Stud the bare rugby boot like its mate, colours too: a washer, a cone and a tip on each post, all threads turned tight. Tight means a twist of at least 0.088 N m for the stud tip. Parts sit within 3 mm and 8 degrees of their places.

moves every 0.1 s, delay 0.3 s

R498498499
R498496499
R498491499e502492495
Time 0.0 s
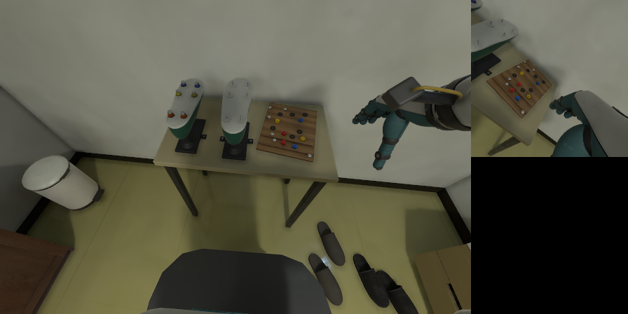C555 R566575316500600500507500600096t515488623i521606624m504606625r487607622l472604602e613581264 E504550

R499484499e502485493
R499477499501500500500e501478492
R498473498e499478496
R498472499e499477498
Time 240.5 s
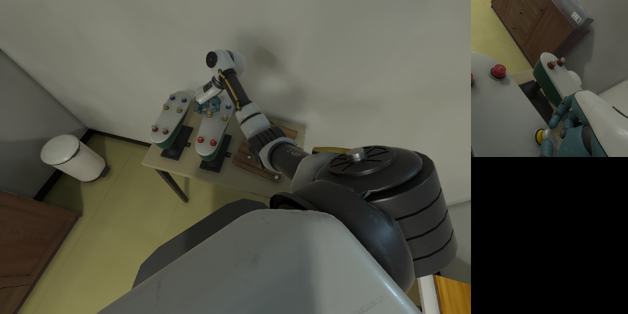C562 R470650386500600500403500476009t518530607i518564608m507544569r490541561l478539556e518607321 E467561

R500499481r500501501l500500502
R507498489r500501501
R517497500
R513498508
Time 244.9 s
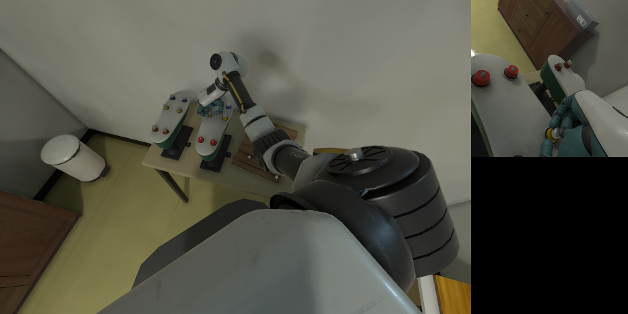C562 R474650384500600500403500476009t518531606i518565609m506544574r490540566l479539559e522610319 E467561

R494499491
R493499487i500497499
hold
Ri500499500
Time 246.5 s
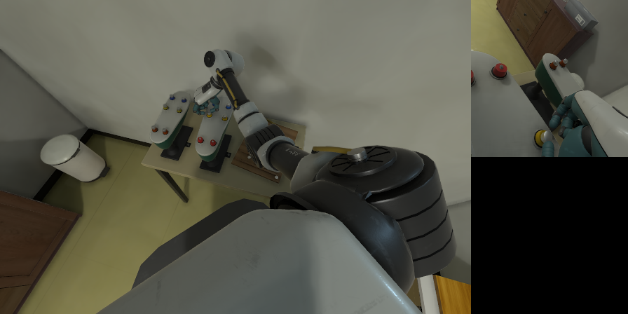C562 R470650383500600500403500476010t516529607i518564608m506544574r490540566l479539559e520611317 E467561

R500498511t499500500
R496498514
R499499515
R492499508i500497499
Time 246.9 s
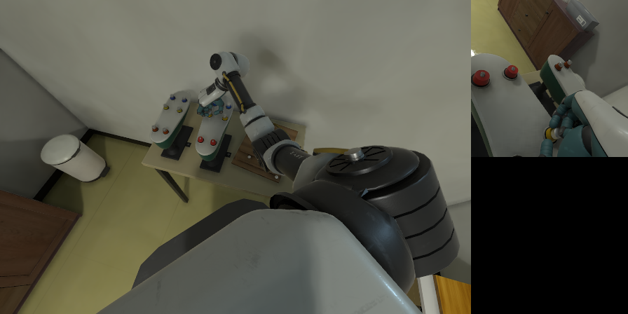C562 R474650384500600500403500476009t518531606i518565608m506544574r490540566l479539559e522610319 E467561

R482499498
R486499489
R500498486i500500501
R504498483t501500500
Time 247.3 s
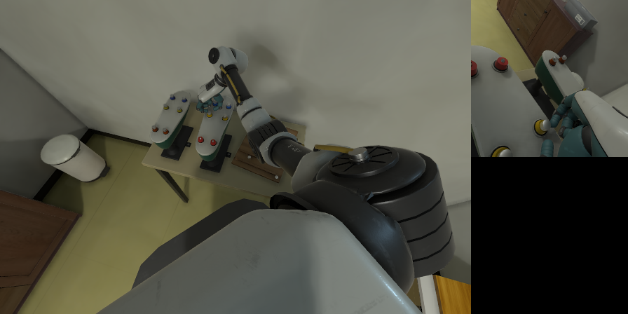C562 R472651387500600500403500476008t517530606i518564608m506544574r490540566l479539559e518607321 E467561

R500499482t504500500
R500498492t504501500
R503498503500497500500t504502499i500500499
R503498507500482500500t503502499
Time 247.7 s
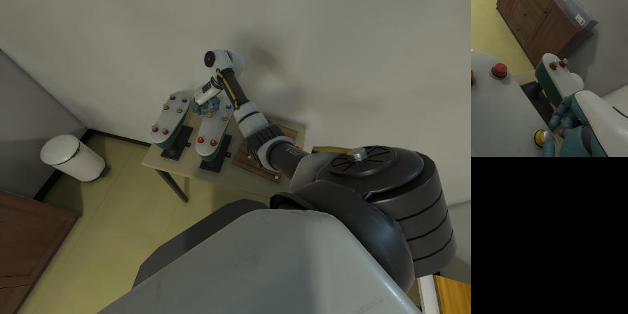C562 R471650383500600500403500476009t514529607i518564608m506544574r490540566l479539559e520611317 E467561

R501498504500469500500t501501499
R499498500500474501500t499500500
R500498498500488500500
Rt498500500
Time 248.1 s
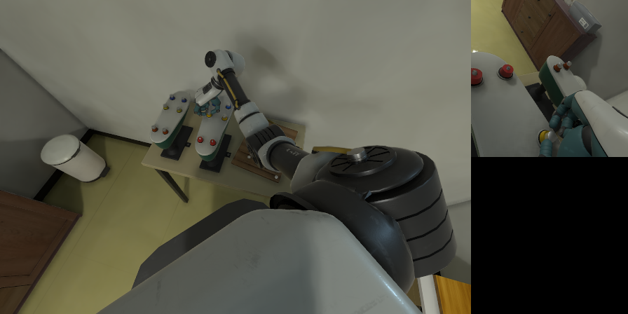C562 R471650385500600500410500456008t519531606i518564608m506544574r490540566l479539559e516604324 E467561

hold
hold
Rt500505500i500495500
R499498499500503500500
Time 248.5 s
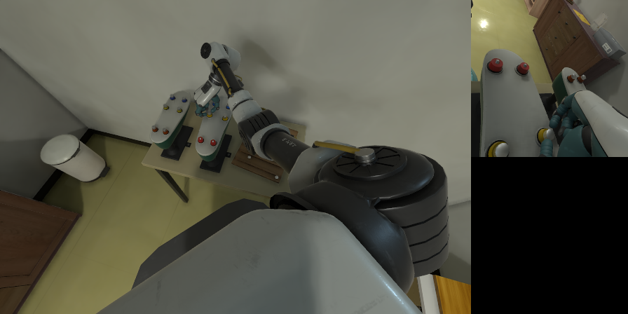C562 R471650384500600500415500447008t517531606i518564608m506544574r490540566l479539559e514602325 E467561

R500498500500517500500i500495500
R500499499500532500500t500498500i501495500
R501499498500541500500t501502498i501496498
R501498498500544500500t501511494i502489493m500500498r500500498l500500498
